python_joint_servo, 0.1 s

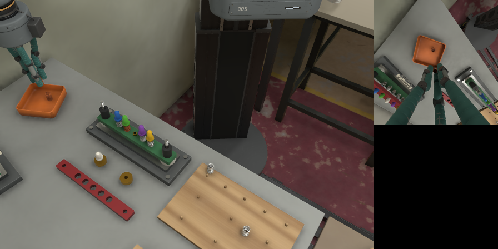R joints 67 4 53 76 -17 61 -140, 261 -565 124, -2 3 -100, -79 61 3, 15. Torso joints 840. Base. Camera 940 -192 737, -64 2 -77, 3 100 0
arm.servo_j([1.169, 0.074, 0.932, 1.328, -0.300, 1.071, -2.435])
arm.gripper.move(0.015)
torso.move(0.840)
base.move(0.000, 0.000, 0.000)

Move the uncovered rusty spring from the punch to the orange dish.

arm.servo_j([1.173, 0.089, 1.000, 1.344, -0.254, 0.943, -2.420])
arm.gripper.move(0.011)
